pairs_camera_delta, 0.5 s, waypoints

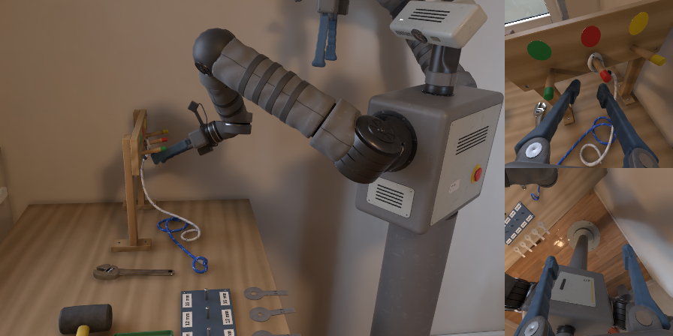R 195 -292 1211, -4 93 37, 37 -33 87, 124. L -266 -32 1314, -90 39 21, 20 -8 98, 34. Camera 704, 4 -93 -37

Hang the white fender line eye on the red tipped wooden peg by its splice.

R: position x=+0 y=+0 z=+0 | L: position x=+14 y=+2 z=+1 rotation rx=+0.2 ry=+0.0 rz=+0.0
